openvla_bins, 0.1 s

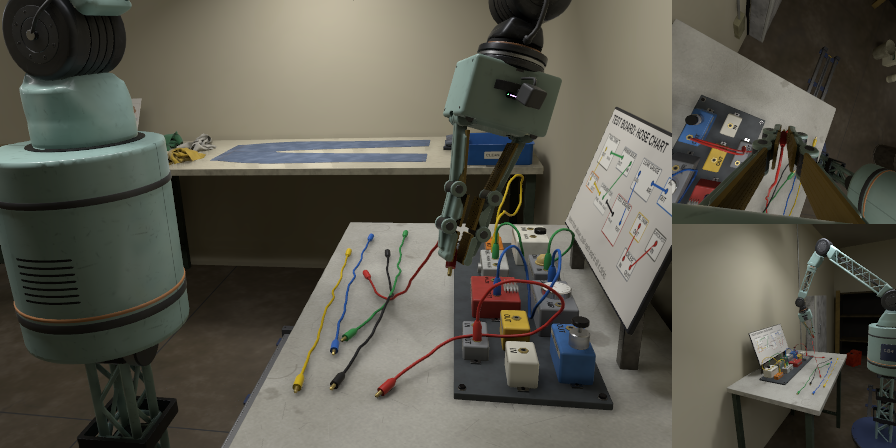R 165 28 783, -25 96 11, -96 -23 -15, 12. Base. Camera 501, -5 -95 -31

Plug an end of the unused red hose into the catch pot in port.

140 126 128 140 124 124 0 128 128 128
